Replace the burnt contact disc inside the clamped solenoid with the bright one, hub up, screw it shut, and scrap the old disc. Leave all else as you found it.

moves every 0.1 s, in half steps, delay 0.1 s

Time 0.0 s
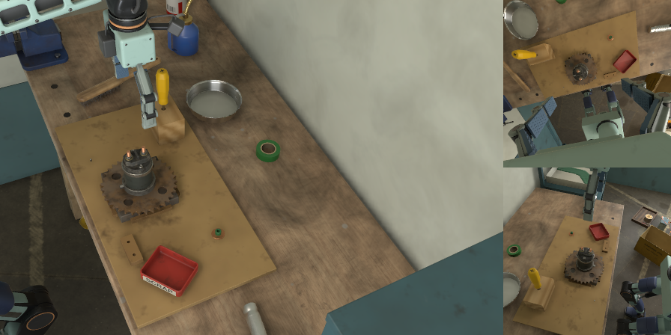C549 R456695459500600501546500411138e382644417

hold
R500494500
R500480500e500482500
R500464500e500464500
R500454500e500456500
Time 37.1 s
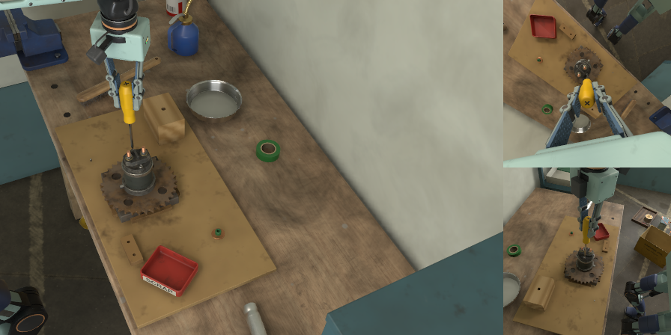C549 R450706472500600500401500512026e379630421

R500512500500456500500
R500504500499416502500
R500504500499398502500
R500504500499394502500
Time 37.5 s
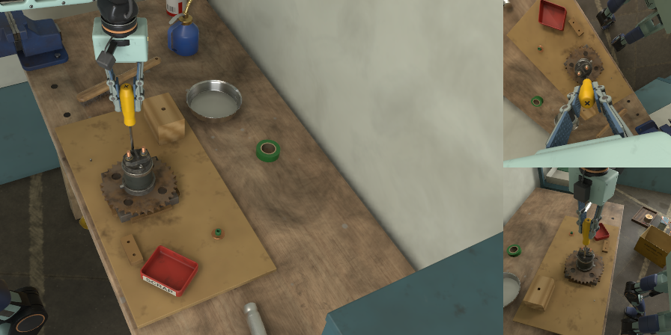C549 R450708473500600500402500481026e380630421

R500504500500396500500e499500504
R500504500499394502500
R499504502499392502500
R500504500499394502500
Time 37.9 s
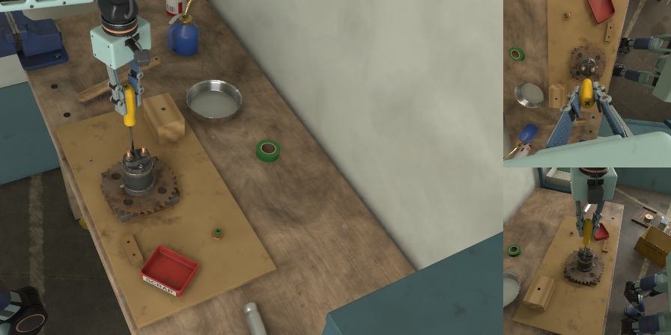C549 R450708473500600500445500417026e380630421

R498504499501394503500
R498504499501394503500
R498504499499394502500
R498504499499392502500
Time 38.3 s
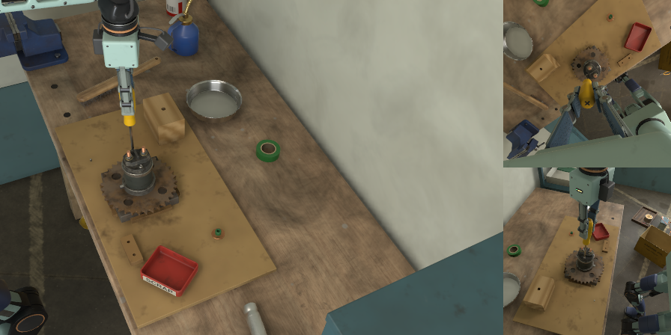C549 R450708473500600500520500402026e380630421

R500506500499394502500
R500506500499394502500
R500506500499394502500
R498506499499392502500
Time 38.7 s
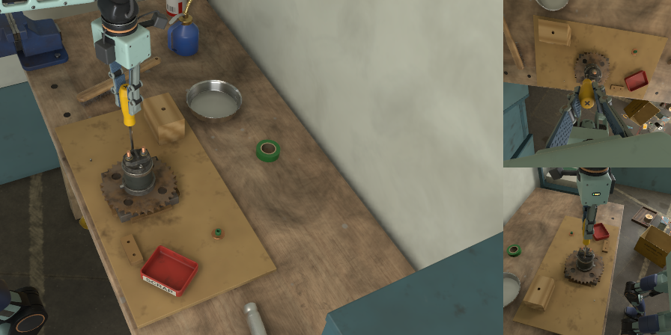C549 R450708473500600500584500445026e381630420

R498506499499392502500
R498506499499394502500
R500506500499394502500
R501506498499394502500
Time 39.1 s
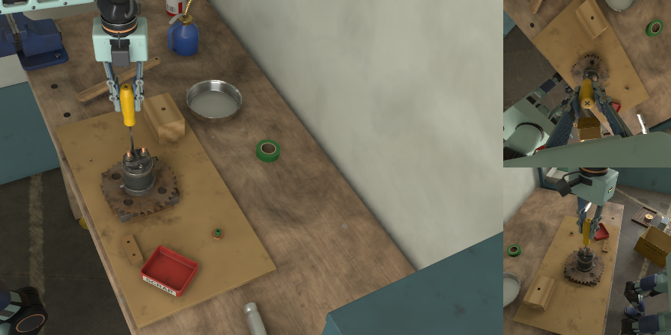C549 R450708473501600500598499521026e381629419

R500506500499394502500
R500506500499392502500
R500506500499394502500
R500506500499400502500
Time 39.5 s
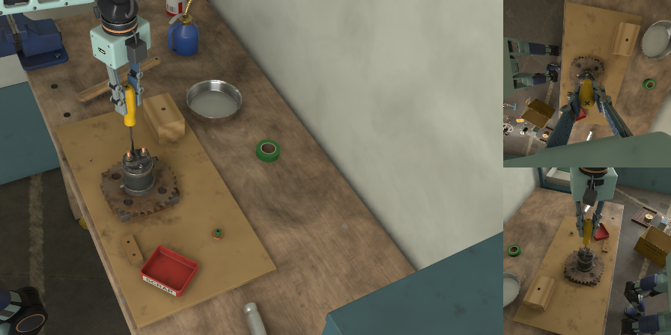C549 R450708473501600500554500584026e382630418

R498506499499438502500
R498506499499476502500
hold
hold
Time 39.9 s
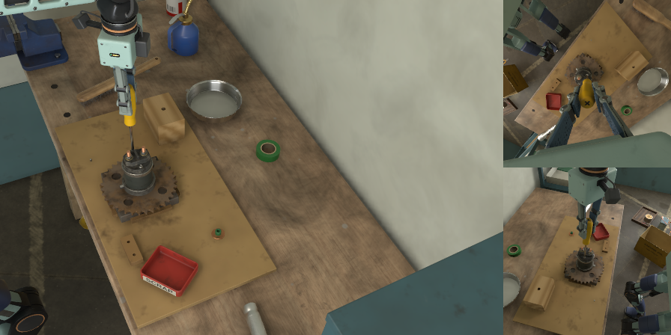C549 R450708473501600500509500600026e382629418

R501502498
hold
R501498498
R500496500
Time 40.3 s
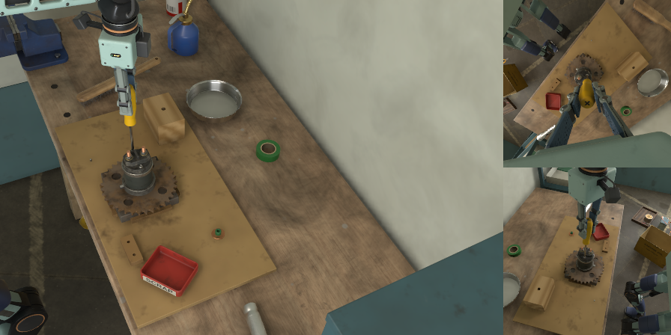C549 R450708472500600500508500600026e382630418

R500494500500500500500
R500492500500502500500
R500486500500506500500
R500480500500518500500
